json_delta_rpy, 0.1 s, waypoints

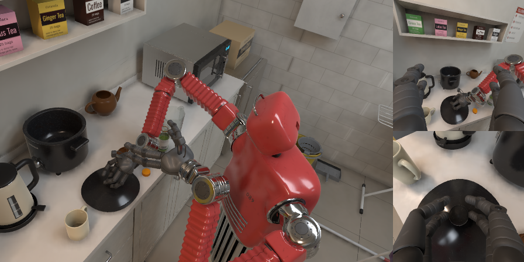R 539 -290 71, 67 5 -74, 8 -100 0, 26, tips 18 -22 147, 18 21 146, -18 27 148, -18 -27 148. L 424 -56 503, 46 -89 -7, -88 -46 7, 126, tips 18 74 147, 18 -74 147, -18 -74 147, -18 74 147. Camera 564 553 1080, -31 -70 -64, -95 28 16

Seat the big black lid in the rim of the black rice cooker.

{"right": {"position": {"x": 1.1, "y": -0.7, "z": 3.3}, "rotation": {"roll": 0.2, "pitch": 0.5, "yaw": -0.2}, "grip": 0.22, "thumb": {"thumb_x": 0.0, "thumb_y": -0.3, "thumb_z": 0.2}, "index": {"index_x": 0.0, "index_y": 1.1, "index_z": 0.3}, "middle": {"middle_x": 0.0, "middle_y": -15.5, "middle_z": -5.3}, "ring": {"ring_x": 0.0, "ring_y": 16.5, "ring_z": -5.0}}, "left": {"position": {"x": -0.1, "y": -0.1, "z": -0.2}}}
